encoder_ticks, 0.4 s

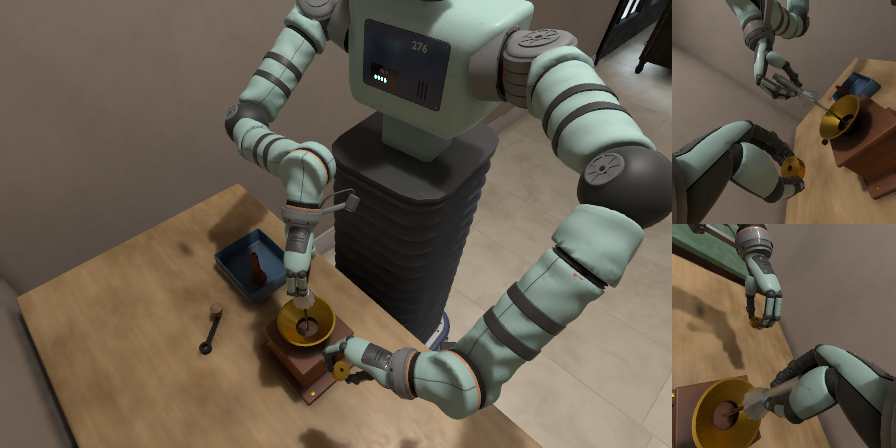R joints 56 12 -55 94 55 -97 76, 458 90 1070, 4 -1 -100, 88 47 4, 8, tips 13 26 104, 19 46 106, 5 46 105. L joints 83 59 -126 77 22 52 22, 515 229 1034, 25 -38 -89, -16 89 -42, 21, tips 12 -21 104, 19 -55 105, 6 -54 105. Torso joints 411. Base. Camera 729 417 1653, -52 -47 -72, -66 75 -1
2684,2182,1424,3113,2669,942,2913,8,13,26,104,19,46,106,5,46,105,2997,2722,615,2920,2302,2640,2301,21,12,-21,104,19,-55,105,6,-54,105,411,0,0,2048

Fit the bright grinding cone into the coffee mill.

2673,2181,1415,3104,2650,963,2905,0,15,41,99,17,35,101,5,40,102,2997,2723,615,2921,2302,2640,2301,6,14,-37,100,18,-46,102,6,-49,103,412,0,0,2048
